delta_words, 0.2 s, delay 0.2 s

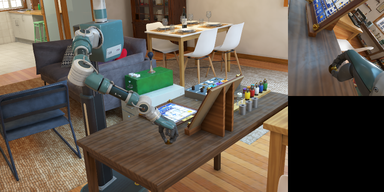R 65 757 1437, 0 100 -1, 100 0 2, 10, tips 15 34 124, 24 58 126, 6 58 125, -10 42 56, -22 41 51. Base. Camera 1605, -2 34 94, 100 7 0

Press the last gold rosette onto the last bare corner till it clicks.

R right 19 away 125 ccw 8 close 10t501514495i498492498m500493497r499501499l500501499 B500500500
